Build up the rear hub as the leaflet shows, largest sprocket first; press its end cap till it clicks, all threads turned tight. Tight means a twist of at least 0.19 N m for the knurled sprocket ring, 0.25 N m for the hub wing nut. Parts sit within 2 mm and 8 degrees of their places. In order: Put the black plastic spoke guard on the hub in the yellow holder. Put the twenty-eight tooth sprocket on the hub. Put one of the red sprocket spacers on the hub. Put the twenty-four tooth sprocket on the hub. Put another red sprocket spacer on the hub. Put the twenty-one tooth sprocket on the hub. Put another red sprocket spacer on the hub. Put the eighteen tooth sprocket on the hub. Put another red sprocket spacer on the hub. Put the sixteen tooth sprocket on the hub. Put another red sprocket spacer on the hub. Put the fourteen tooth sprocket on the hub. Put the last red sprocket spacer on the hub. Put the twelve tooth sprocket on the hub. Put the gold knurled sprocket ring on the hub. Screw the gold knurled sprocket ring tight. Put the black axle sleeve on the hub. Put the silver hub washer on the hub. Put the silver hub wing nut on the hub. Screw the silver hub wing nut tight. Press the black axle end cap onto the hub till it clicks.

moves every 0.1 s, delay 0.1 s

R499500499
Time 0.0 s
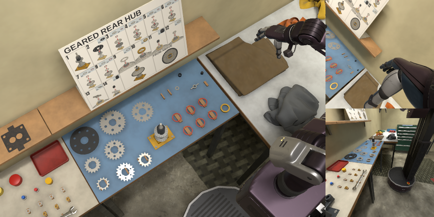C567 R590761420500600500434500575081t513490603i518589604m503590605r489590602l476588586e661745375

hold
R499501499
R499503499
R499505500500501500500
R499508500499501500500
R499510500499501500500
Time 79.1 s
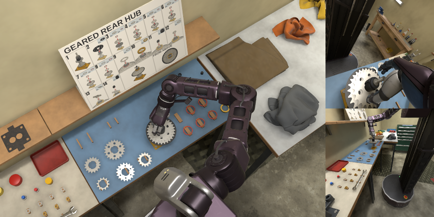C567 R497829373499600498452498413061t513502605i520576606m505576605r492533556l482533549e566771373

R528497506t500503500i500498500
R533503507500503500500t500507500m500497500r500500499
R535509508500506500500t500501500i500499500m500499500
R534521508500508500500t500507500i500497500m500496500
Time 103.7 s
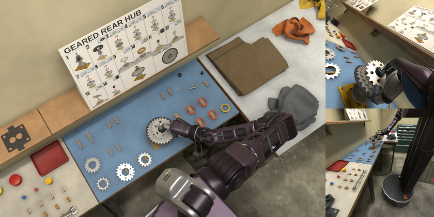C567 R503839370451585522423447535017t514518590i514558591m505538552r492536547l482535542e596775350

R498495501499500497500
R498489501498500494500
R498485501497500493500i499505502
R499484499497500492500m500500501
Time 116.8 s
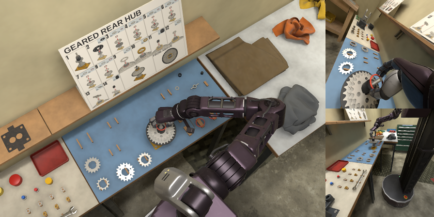C567 R496828372485599500401485501037t512514604i519563605m506564605r492535551l482534546e588771361

R500503499
hold
hold
R499502499498499500500
R498505499497499500500
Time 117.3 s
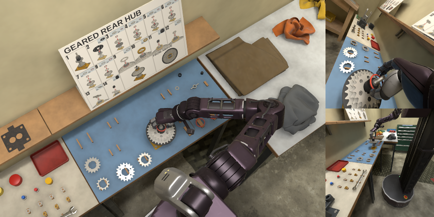C567 R496830372486599501401486501037t512514604i519563605m506564605r492535551l482534546e588772360

R498508500
R500508500499500499500
R501506499
R500505499500500500500t501505500m499497500
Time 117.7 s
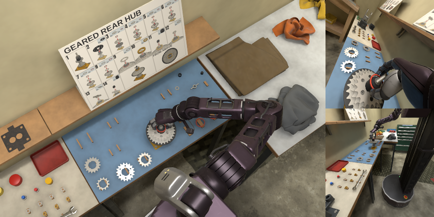C567 R496833372486599497401486500037t512514604i519563605m506564605r492535551l482534546e587774360

hold
R499502499
R498501499
R498501499500500499500
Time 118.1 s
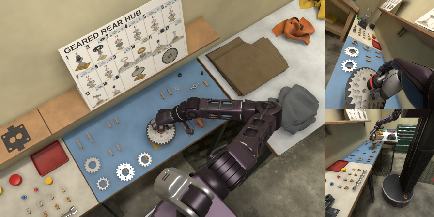C567 R496834372486599497401486500037t513514605i519563605m505564606r492535551l482534546e586775360

R497500499500500497500
R497500499500500496500
R498502499500500496500
R499504499500500496500
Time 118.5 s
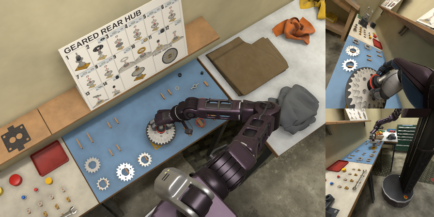C567 R496835372489599497401489500037t513513605i519563605m505564606r492535551l482534546e585776360

R499505499500500496500
R498505499500500496500
R499505499500500496500
R499505499501500497500t500504499m500499499
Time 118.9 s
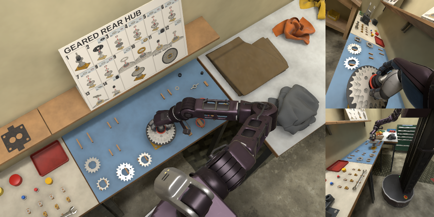C567 R496837372495600497400495500037t513513605i519563605m505564606r492535551l482534546e583778360

R499503499501500498500t500501500i500499500m500499500
Rt500499500i500501500m500501500
Rt500497500i500504500m500503500
Rt500495500i500506500m500505500
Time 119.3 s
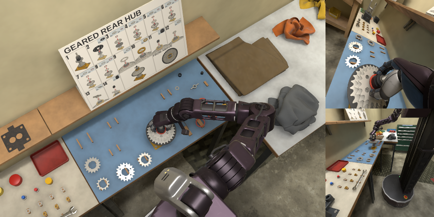C567 R495838372498600497400498500039t513512605i519563606m505564606r492535551l482534546e582779360

Rt500495500i500506500m500506500r500500502l500500501
Rt500497500
Rl500500501
Rr500500502l500500501
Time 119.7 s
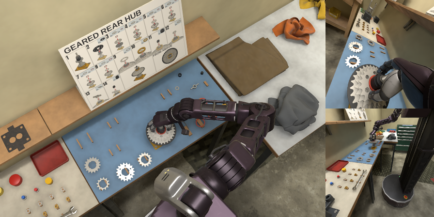C567 R496838372498600497400498500050t513508605i519570606m505571606r492535554l482534548e582779360

Rl500500501
Rt500501500l500500501
Rr500499501
hold
R499498500
R499487500l501499501
R500475499
R500468498
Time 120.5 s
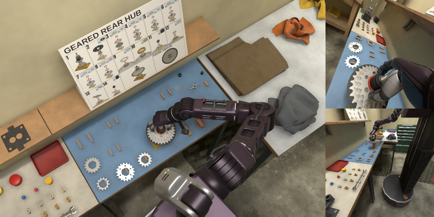C567 R496836373498600497400498500050t513508605i519570606m505571606r492534555l482534549e582778361

R499468499
R499468499
R499470499
R499481499
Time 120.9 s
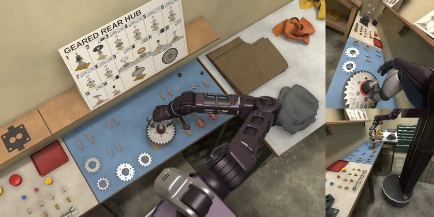C567 R496823372498600498400498500050t513508605i519570606m505571606r492534555l482533550e584772363

hold
hold
hold
Rt500499500i500501500m500499499
Rt500495500i499506500m500490497
